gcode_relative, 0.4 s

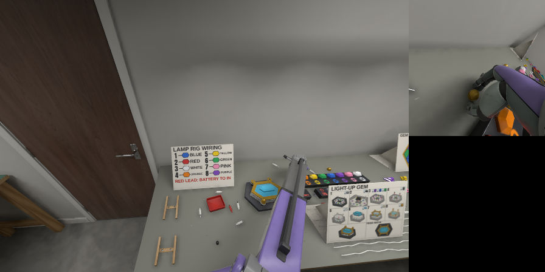R 580 -681 875, 0 -1 -100, 31 -95 1, 38, tips 15 21 122, 24 74 123, 7 74 123, -8 31 78, -18 32 70. Base. Camera 42 150 1703, 80 -17 -57, -21 -98 0

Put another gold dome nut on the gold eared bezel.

G91 G1 X0.0 Y0.0 Z0.0 A0.0 B0.0 C0.0 S25.4
M100 (thumb) -0.7 7.4 0.0
M100 (index) 0.0 -9.6 0.0
M100 (middle) 0.0 -6.7 0.0
